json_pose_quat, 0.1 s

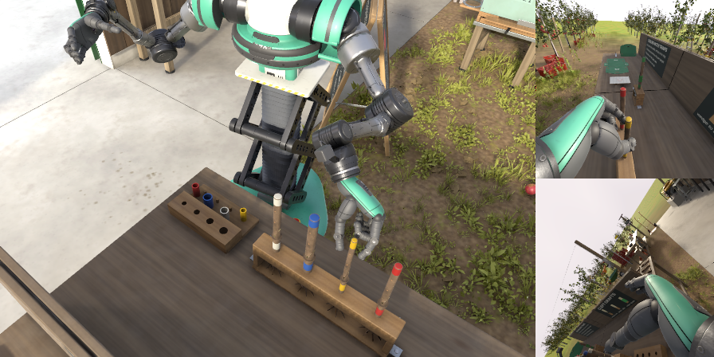R 490 -270 424, 35 94 4, 93 -34 -10, 96, tips 15 -12 123, 21 106 124, 4 106 125, -13 107 122, -28 104 102. L 656 493 263, 62 4 -78, 2 -100 -4, 16, tips 16 -25 125, 15 -69 126, 6 -43 73, -10 -40 65, -21 -39 58. Base. Camera 1144 567 953, -61 -32 -73, -47 88 0
{"right": {"position": [0.490, -0.270, 0.424], "rotation": [0.440, -0.586, -0.367, -0.573], "gripper": 0.096, "thumb": [0.015, -0.012, 0.123], "index": [0.021, 0.106, 0.124], "middle": [0.004, 0.106, 0.125], "ring": [-0.013, 0.107, 0.122], "little": [-0.028, 0.104, 0.102]}, "left": {"position": [0.656, 0.493, 0.263], "rotation": [0.021, -0.944, -0.002, -0.328], "gripper": 0.016, "thumb": [0.016, -0.025, 0.125], "index": [0.015, -0.069, 0.126], "middle": [0.006, -0.043, 0.073], "ring": [-0.010, -0.040, 0.065], "little": [-0.021, -0.039, 0.058]}, "base": [0.000, 0.000, 0.000]}

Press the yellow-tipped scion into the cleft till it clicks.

{"right": {"position": [0.489, -0.270, 0.424]}, "left": {"position": [0.653, 0.492, 0.281], "rotation": [0.023, -0.945, -0.001, -0.327], "middle": [0.006, -0.044, 0.074], "ring": [-0.010, -0.040, 0.066], "little": [-0.021, -0.039, 0.059]}}
